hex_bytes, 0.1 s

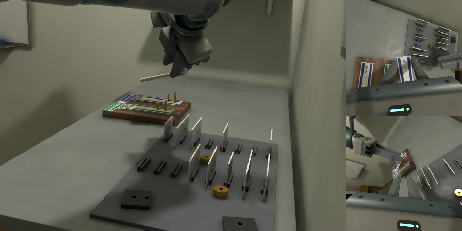R 7 151 843, -12 61 78, 50 72 -48, 22. L 27 181 979, 26 91 -33, 0 -34 -94, 50. Base. Camera 338, 2 30 95, 100 -6 0

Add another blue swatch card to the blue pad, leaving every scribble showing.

7F684D83E73F752743D347CB69483C8B976B8A2A8D800800800
